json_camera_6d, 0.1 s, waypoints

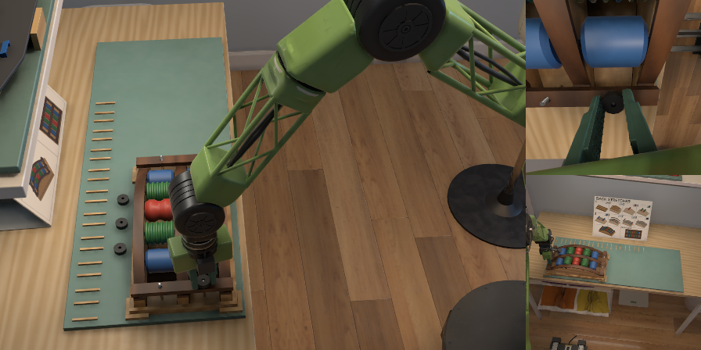R -116 213 1366, -1 68 73, 95 -23 23, 25. Base. Camera 2001, 1 -68 -73
{"arm": {"position": [-0.116, 0.213, 1.366], "rotation": [-0.326, -0.696, 0.640, 0.945, -0.232, 0.229], "gripper": 0.025}, "base": [0.000, 0.000, 0.000]}

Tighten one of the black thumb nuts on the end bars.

{"arm": {"position": [-0.117, 0.213, 1.367], "rotation": [-0.160, -0.725, 0.670, 0.987, -0.110, 0.117], "gripper": 0.017}, "base": [0.000, 0.000, 0.001]}
